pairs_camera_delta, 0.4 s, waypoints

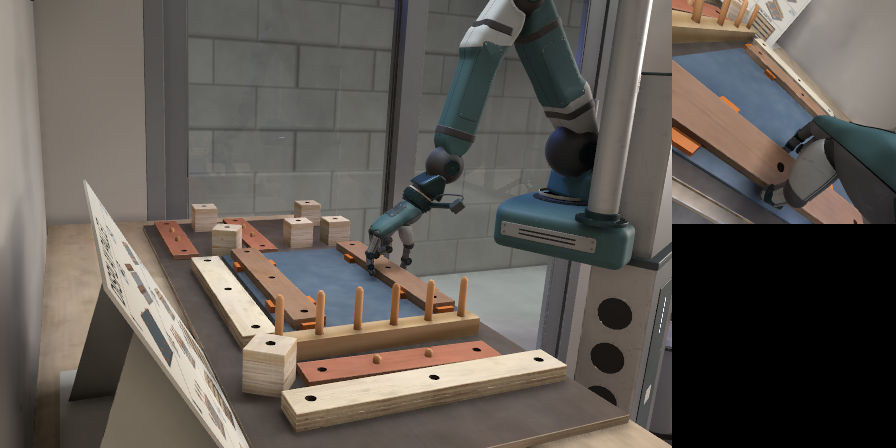R 103 89 1246, -5 96 27, -95 4 -30, 33, tips 15 13 125, 15 78 125, 6 45 63. Base. Camera 414, 5 -97 -24

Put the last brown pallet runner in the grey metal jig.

position x=+1 y=+2 z=+0 rotation rx=+0.0 ry=+0.0 rz=-0.1 grip=+1 thumb thumb_x=+0 thumb_y=-2 thumb_z=+0 index index_x=+0 index_y=+1 index_z=+0 middle middle_x=+0 middle_y=+0 middle_z=+0 | base forward=+0 left=+0 turn_left=-0.1
